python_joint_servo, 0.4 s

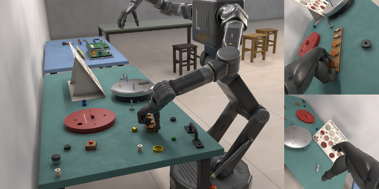R joints 73 83 -47 119 91 -78 16, 394 -345 358, 0 0 -100, 94 34 0, 96, tips 15 -12 123, 21 106 124, 4 106 125, -13 107 122, -28 104 102. L joints 47 50 -52 54 105 -66 -81, 500 400 10, 0 0 -100, -42 91 0, 18, tips 17 -24 107, 17 -70 108, 6 -43 74, -10 -40 66, -22 -39 60. Torso joints 351. Base. Camera 840 1575 609, -24 -91 -34, -96 27 -5
right.servo_j([1.280, 1.448, -0.820, 2.071, 1.581, -1.363, 0.282])
right.gripper.move(0.096)
right.move_thumb(0.015, -0.012, 0.123)
right.move_index(0.021, 0.106, 0.124)
right.move_middle(0.004, 0.106, 0.125)
right.move_ring(-0.013, 0.107, 0.122)
right.move_little(-0.028, 0.104, 0.102)
left.servo_j([0.812, 0.879, -0.904, 0.934, 1.837, -1.151, -1.422])
left.gripper.move(0.018)
left.move_thumb(0.017, -0.024, 0.107)
left.move_index(0.017, -0.070, 0.108)
left.move_middle(0.006, -0.043, 0.074)
left.move_ring(-0.010, -0.040, 0.066)
left.move_little(-0.022, -0.039, 0.060)
torso.move(0.351)
base.move(0.000, 0.000, 0.000)

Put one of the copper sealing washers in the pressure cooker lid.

left.servo_j([0.812, 0.880, -0.904, 0.935, 1.837, -1.151, -1.421])
left.gripper.move(0.009)
left.move_thumb(0.017, -0.029, 0.107)
left.move_index(0.018, -0.062, 0.108)
left.move_middle(0.006, -0.044, 0.074)
left.move_little(-0.021, -0.039, 0.059)
